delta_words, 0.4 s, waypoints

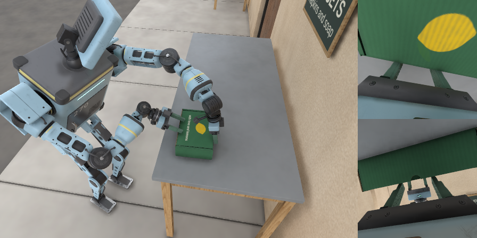R 11 885 829, 91 38 -14, 16 0 99, 70. L 187 914 782, 19 98 -3, 14 0 99, 70. Base. Camera 973, 0 71 70, 100 0 0

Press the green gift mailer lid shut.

R up 6 tipaway 0 L right 4 near 1 tipaway 0 B500500500
